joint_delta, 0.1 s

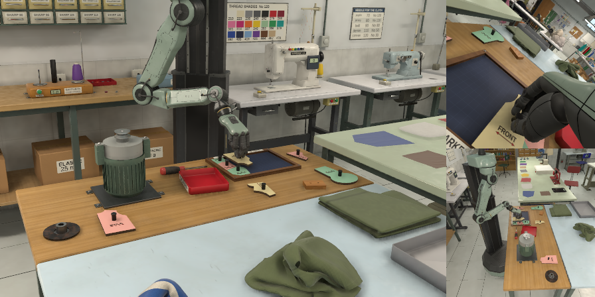R joints -84 -35 135 -24 -67 38, 173 253 51, 5 5 -100, 66 75 7, 4, tips 20 43 149, 31 68 150, 9 64 150, -13 50 71. Torso joints 691. Base. Camera 1929 602 679, -92 -22 -32, -24 97 2

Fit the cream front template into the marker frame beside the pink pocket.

R502500499502501499496t501505499i499497499m500499500r500500501 B500500500
